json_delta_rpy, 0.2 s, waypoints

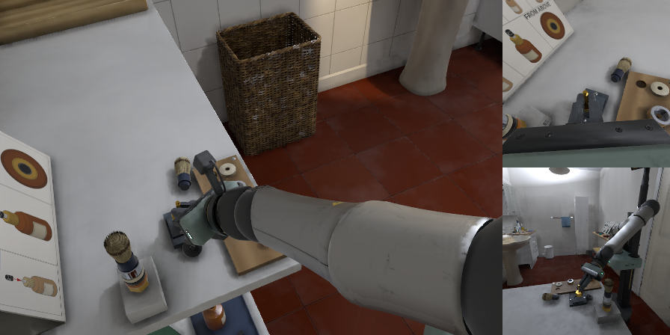R 447 483 67, 71 42 -57, 47 -88 -7, 7. Camera -20 505 636, 65 -22 -73, -39 -92 -6

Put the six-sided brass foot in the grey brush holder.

{"arm": {"position": {"x": 6.1, "y": 0.6, "z": -5.7}, "rotation": {"roll": -2.3, "pitch": -3.3, "yaw": 1.7}, "grip": 0.00}}
